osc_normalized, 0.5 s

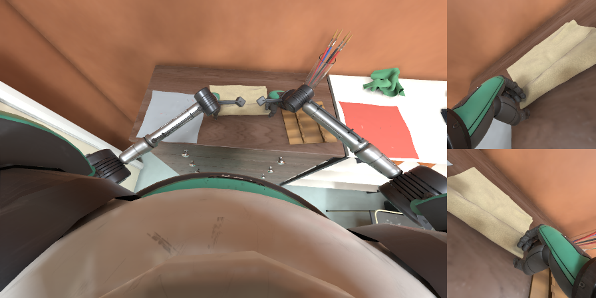R 500 -128 175, -1 0 -100, 98 18 -1, 24, tips 15 27 124, 21 66 125, 4 66 125, -12 67 121, -27 69 109. L 458 104 174, -1 0 -100, -98 -18 1, 24, tips 15 -27 125, 21 -66 125, 4 -66 126, -13 -67 121, -28 -69 110. Base. Head 9 66. Camera 72 9 719, 38 6 -92, 15 -99 0

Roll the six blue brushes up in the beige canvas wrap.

[0.000, 0.001, -0.026, 0.000, 0.000, 0.000, 0.50, 0.000, 0.000, 0.000, 0.000, 0.000, 0.000, 0.000, 0.000, 0.000, 0.000, 0.000, 0.000, 0.000, 0.000, 0.000, -0.003, -0.002, -0.029, 0.000, 0.000, 0.000, 0.51, 0.000, 0.000, 0.000, 0.000, 0.000, 0.000, 0.000, 0.000, 0.000, 0.000, 0.000, 0.000, 0.000, 0.000, 0.000, 0.000, 0.000, 0.000, 0.000, 0.000]
